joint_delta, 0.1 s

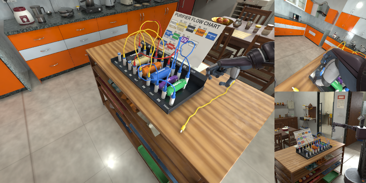R joints 85 53 -71 73 128 -81 -39, 519 -201 299, -22 29 -93, 43 89 18, 16, tips 14 19 90, 14 59 91, 5 37 63, -9 34 56, -18 33 50. Torso joints 744. Base. Head 10 46. Camera 131 11 606, 69 13 -72, 18 -98 0

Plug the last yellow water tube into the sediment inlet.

R501476399488525533504501t500500500i500501500m500499501l500500500 T502 B500500500
